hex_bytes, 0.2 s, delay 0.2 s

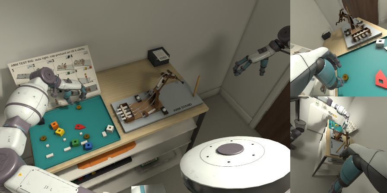R 605 793 903, -1 100 0, -100 -1 -1, 119, tips 21 -14 152, 30 130 154, 6 130 155. L -348 935 800, 0 100 0, -76 0 -64, 40, tips 21 -28 153, 33 -88 154, 9 -88 154. Base. Camera 1015, 3 75 67, 100 -4 0

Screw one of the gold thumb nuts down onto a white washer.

8008008008008008000008008008008008008008008008008058018E5800800800A81800800800800800800800800800800800800
